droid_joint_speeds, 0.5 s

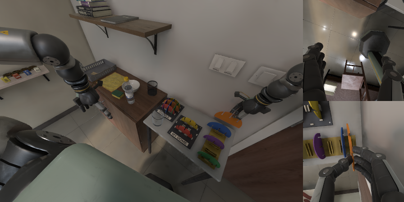R joints 103 43 -107 82 -74 12 148, 631 -277 978, 12 13 -99, 95 -30 7, 0, tips 0 -9 144, 23 5 147, 0 6 146, -23 6 146. L joints 18 124 -13 142 -68 25 -132, 297 405 1053, 0 0 -100, 0 -100 0, 126, tips 0 76 145, 23 -74 147, 0 -74 147, -23 -74 147. Torso joints 737. Base. Camera 126 32 1463, 62 28 -74, 41 -91 0

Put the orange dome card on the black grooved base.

[0.13, -0.08, -0.18, 0.00, 0.09, 0.25, -0.58, 1.00, 0.000, 0.000, 0.000, 0.000, 0.000, 0.000, 0.000, 0.000, 0.000, 0.000, 0.000, 0.000, 0.00, 0.00, 0.00, 0.00, 0.00, 0.00, 0.00, 0.00, 0.000, 0.000, 0.000, 0.000, 0.000, 0.000, 0.000, 0.000, 0.000, 0.000, 0.000, 0.000, 0.000, 0.000, 0.000, 0.000]
